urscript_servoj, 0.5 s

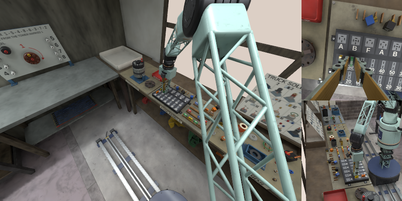R joints -49 53 79 0 48 49, 642 695 47, 0 0 -100, -1 -100 0, 22. Torso joints 155. Base. Camera 35 267 710, 47 48 -74, 71 -70 0
servoj([-0.8491, 0.9235, 1.3812, 0.0001, 0.8330, 0.8543])
rq_move(223)
set_torso([0.155])
set_base([0.000, 0.000, 0.0000])

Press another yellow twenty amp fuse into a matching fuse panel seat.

servoj([-0.8256, 0.8470, 1.4928, 0.0005, 0.8028, 0.6218])
set_base([0.000, 0.000, 0.0001])
